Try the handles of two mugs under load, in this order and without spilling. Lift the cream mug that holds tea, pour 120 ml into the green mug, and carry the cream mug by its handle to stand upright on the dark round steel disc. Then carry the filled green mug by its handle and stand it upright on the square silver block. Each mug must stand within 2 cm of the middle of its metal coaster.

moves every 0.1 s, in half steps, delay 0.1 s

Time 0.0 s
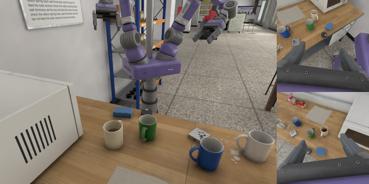C526 R466518452512564424403493479094e478469568 L583537474431563465460508591094e602472562

hold
R501500498
R502500492499500497500
R503502481497500496500
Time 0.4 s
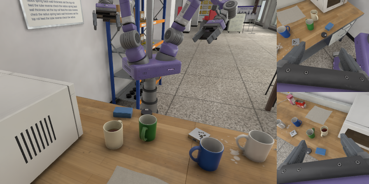C526 R466518452512564424403493479094e478468568 L583537474431563465460508591094e602472562

R503502468496502494500
R504504455496502491500
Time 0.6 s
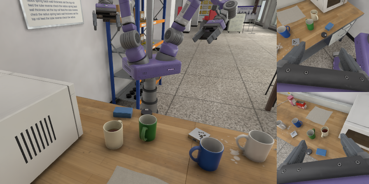C526 R466518450513564424402494479094e477468566 L583537475431563465460508591094e602472562

R505508445494502490500
R506514434493504487500e473492442
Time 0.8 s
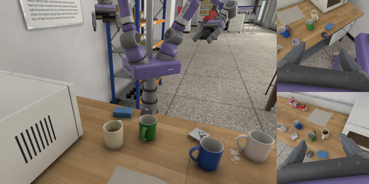C526 R466519445514562423402497480094e474467562 L583537475431563465460508591094e602472562

R507520428494508486500
R506528420494510486500
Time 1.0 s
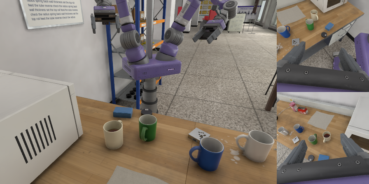C526 R467520439516559421402501481094e471467556 L583537475431563465460508591094e602472562

R509538415496512485500
R507550414498516486500
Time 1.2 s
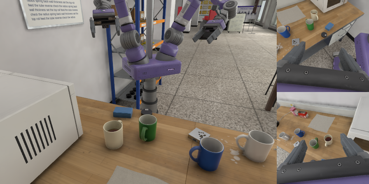C526 R468523430516557419401506484094e468466548 L583537474431563465460508591094e602472562

R509562415502518487500
R511576420505520489500
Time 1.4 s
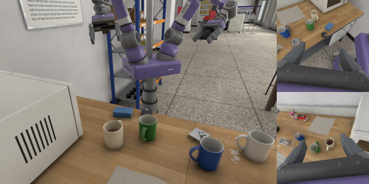C526 R468528421515556418401511490094e464467538 L583537475431563465460508591094e602472562

R512590428509520491500
R513602437513522493500
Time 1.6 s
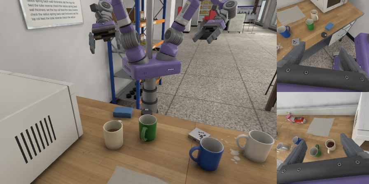C526 R469534414512556418401515495094e462469526 L583537474431563465460508591094e602472562

R517612448516522495500e500540397
R521618463521522499500e504544402
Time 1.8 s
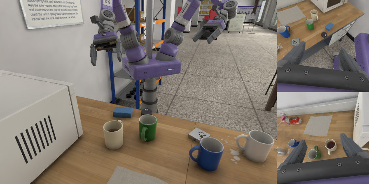C526 R470547405507560421402518506094e461473515 L583537474431563464460508591094e602472562

R522622478523522503500e510548409
R525620490525520504500
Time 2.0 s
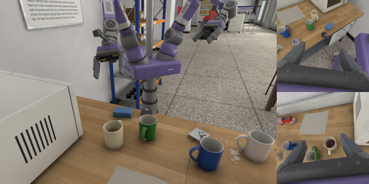C526 R472557401503565424403519513094e462477504 L583537474431563465460508591094e602472562

R523616503524516505500
R521608513523514507500
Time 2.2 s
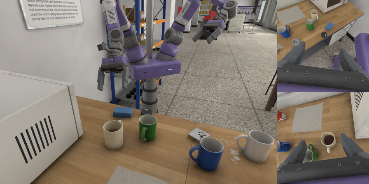C526 R475574399495573432404516524094e463483495 L583537474431563465460508591094e602472562

R520596519523514507500
R520584523521510506500
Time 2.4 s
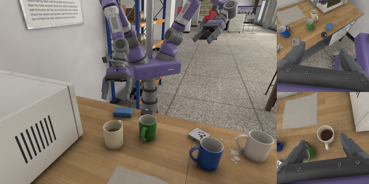C526 R477585400489579439405511530094e466488488 L583537474431563465460508591094e602472562

R518568522517508506500
R514552521513506504500e509530473
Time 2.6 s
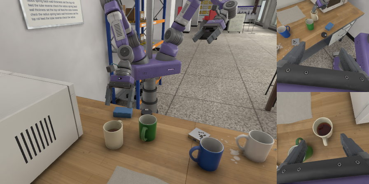C526 R479595403485583446407506535094e468492482 L583537474431563465460508591094e602472562

R510536516512504504500
R502520510
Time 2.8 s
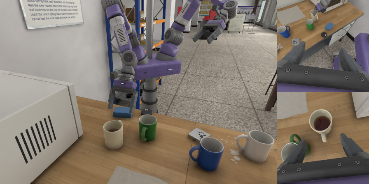C526 R481600404483585450407503537094e470496479 L583537474431563465460508591094e602472562

R503508504502500501500
hold
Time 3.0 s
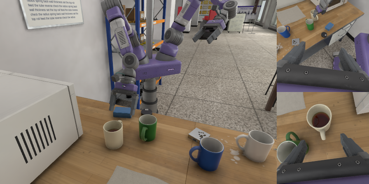C526 R482603406481587454408500538094e470497478 L583537474431563465460508591094e602472562

hold
hold
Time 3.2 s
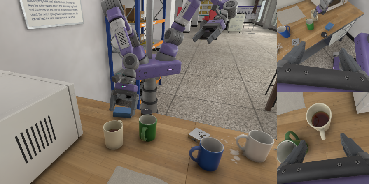C526 R482604406481587454408500538094e470497478 L583537474431563465460508591094e602472562

R499514497500500500483
R498530495500500500465
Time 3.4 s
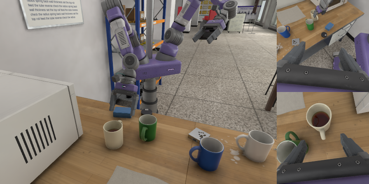C526 R482604406481587454408500538094e470497478 L583537474431563465460508591094e602472562

R496552487500498500500
R492566480500496500460
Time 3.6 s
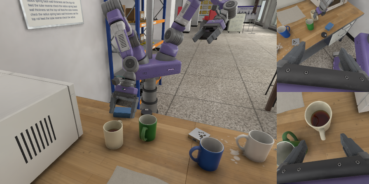C526 R482608405481587454408500538089e471499476 L583537475431563465460508591094e602472562

R489570477500498500461
R490562475
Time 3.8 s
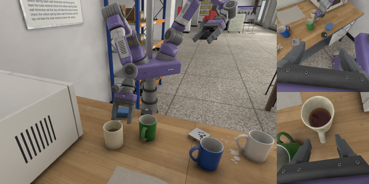C526 R480616403482587454407500537060e471505473 L583537474431563465460508591094e602472562

R493548479
R495534484500498500500
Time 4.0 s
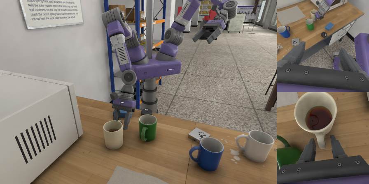C526 R480621401481587454407500537043e471511470 L583537474431563465460508591094e602472562

R496518491
hold
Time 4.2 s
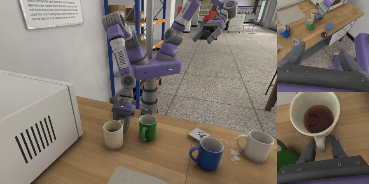C526 R479625399482587454407500536043e472514468 L583537474431563465460508591094e602472562

hold
R500498500500500500460
R500500500500500500460
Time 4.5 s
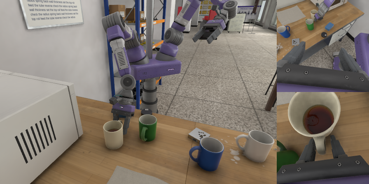C526 R479625399482587454407500536043e472515468 L583537474431563465460508591094e602472562

R500500500498500499460
hold
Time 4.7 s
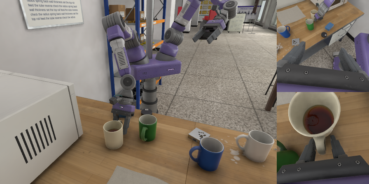C526 R479625398482587454407500536043e472515468 L583537474431563465460508591094e602472562

R500500500500500500500
R500500500502500501472
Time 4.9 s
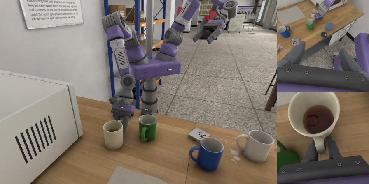C526 R479625399482587453407500536021e471515468 L583537474431563465460508591094e602472562

R500500500
hold
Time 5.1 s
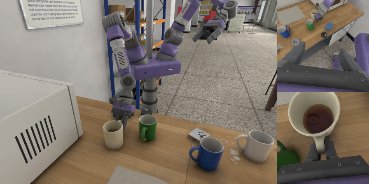C526 R479625399482587454407500536018e471515468 L583537475431563465460508591094e602472562

R500498500
R500490500
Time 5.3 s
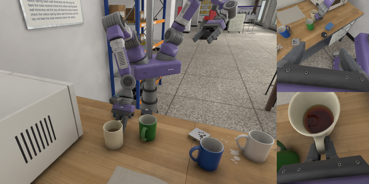C526 R479625399482587454407500536018e472515468 L583537474431563465460508591094e602472562

R500480500
R501460498
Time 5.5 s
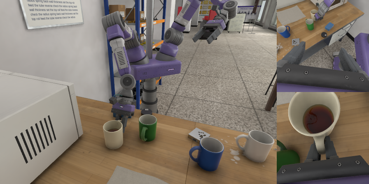C526 R479625399482587455407500536018e471514468 L583537474431563465460508591094e602472562

R501446498
R501446498
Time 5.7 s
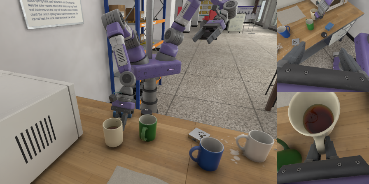C526 R479620399482587455407500536018e471512469 L583537474431563465460508591094e602472562

R501458498497500501500
R501476498
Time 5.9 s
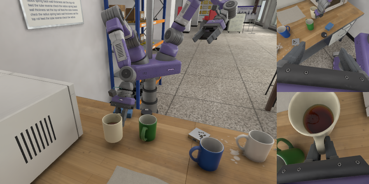C526 R479615399482587454407500536018e471508471 L583537474431563465460508591094e602472562

hold
R500496500
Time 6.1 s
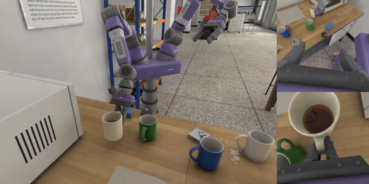C526 R479614399482587454407500536018e470507472 L583537474431563465460508591094e602472562

hold
R500496500497500501500
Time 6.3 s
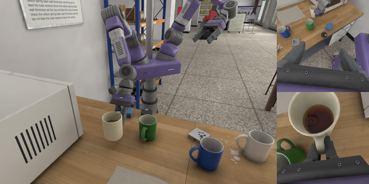C526 R479614399482587454407500536018e470507472 L583537474431563465460508591094e602472562

hold
R504494506497498501500
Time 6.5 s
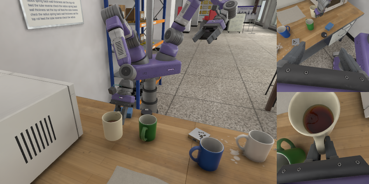C526 R479614399482587454407500536018e470507472 L583537474431563465460508591094e602472562

R508488515497492501500
R515480528498486504500
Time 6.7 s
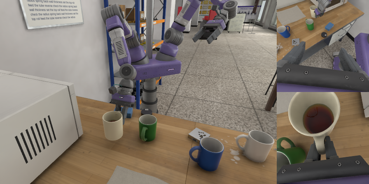C526 R479613400483587454406500535018e471506472 L583537474431563465460508591094e602472562

R521474542498484508500
R525474544501484516500
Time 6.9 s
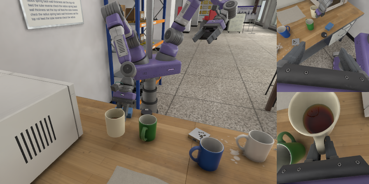C526 R481611403484587453404499530018e470503474 L583537474431563465460508591094e602472562

R523478534503488526500
R521484524504492531500
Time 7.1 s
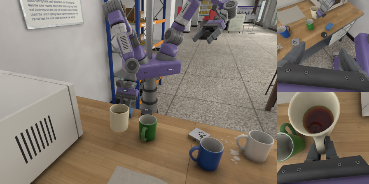C526 R484609408481586452403492524018e472500476 L583537474431563465460508591094e602472562

R519488521505492534500
R515490519504492533500
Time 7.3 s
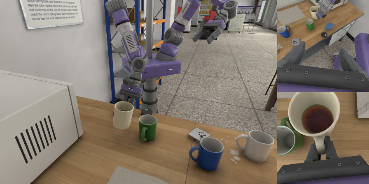C526 R486607410472584454404479521018e476499476 L583537474431563465460508591094e602472562

R513490518503492530500
R512490513504494524500
